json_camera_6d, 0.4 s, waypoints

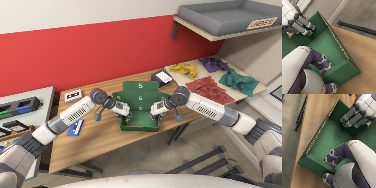R 100 148 646, 12 65 75, -99 3 14, 4, tips 15 38 123, 27 57 125, 7 58 125, -10 43 56, -22 41 51. L -102 152 659, -1 64 76, -100 -5 3, 13, tips 16 -29 124, 22 -57 123, 6 -57 122, -11 -48 62, -22 -42 51. Base. Camera 1379, 0 -65 -76
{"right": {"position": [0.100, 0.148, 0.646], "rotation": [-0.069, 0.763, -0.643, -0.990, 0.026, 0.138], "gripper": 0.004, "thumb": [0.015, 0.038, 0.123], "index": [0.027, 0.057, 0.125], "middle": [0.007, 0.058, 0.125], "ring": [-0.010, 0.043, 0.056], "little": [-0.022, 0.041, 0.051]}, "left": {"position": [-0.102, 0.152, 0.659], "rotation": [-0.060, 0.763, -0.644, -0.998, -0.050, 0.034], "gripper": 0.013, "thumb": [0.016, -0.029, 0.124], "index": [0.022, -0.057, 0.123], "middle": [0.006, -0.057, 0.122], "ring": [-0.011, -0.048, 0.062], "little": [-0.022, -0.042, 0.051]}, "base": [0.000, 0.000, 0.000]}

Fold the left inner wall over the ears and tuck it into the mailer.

{"right": {"position": [0.105, 0.155, 0.649], "rotation": [-0.066, 0.758, -0.649, -0.988, 0.040, 0.147], "gripper": 0.000, "thumb": [0.019, 0.070, 0.107], "index": [0.021, 0.042, 0.118], "middle": [0.005, 0.043, 0.119], "ring": [-0.011, 0.043, 0.056], "little": [-0.022, 0.041, 0.051]}, "left": {"position": [-0.106, 0.149, 0.659], "rotation": [-0.031, 0.758, -0.651, -0.997, -0.073, -0.038], "gripper": 0.011, "thumb": [0.016, -0.028, 0.124], "index": [0.022, -0.058, 0.123], "middle": [0.006, -0.058, 0.122], "ring": [-0.011, -0.047, 0.062], "little": [-0.022, -0.042, 0.051]}, "base": [0.000, 0.000, 0.000]}
